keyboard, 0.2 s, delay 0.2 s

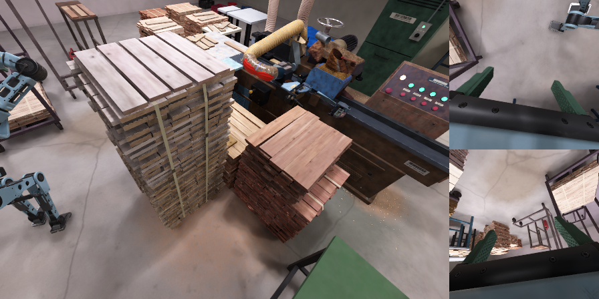R -1321 649 1059, -17 79 59, -96 1 -29, 110. L -1815 749 873, 0 100 0, 30 0 -96, 110. Base. Camera 996, 5 77 64, 100 -7 0

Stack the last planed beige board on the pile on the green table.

B 64 -12 -5.2
